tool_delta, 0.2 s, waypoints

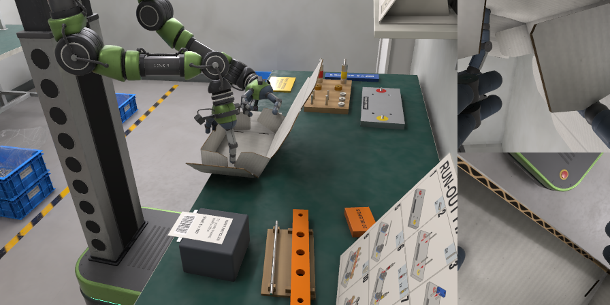R -61 578 1033, -14 95 27, -45 -31 84, 120, tips 0 -69 145, 12 68 147, -12 68 147. L 65 527 1131, 0 18 -98, 99 12 2, 59, tips 0 41 147, 12 -35 147, -12 -35 147. Base. Camera 1417, -3 51 86, 100 7 0

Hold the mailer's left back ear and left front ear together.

R500497509496501500506t500491497i500500500m500498501 L515472487518500502500t500499500i500500499m500500499 B500500500
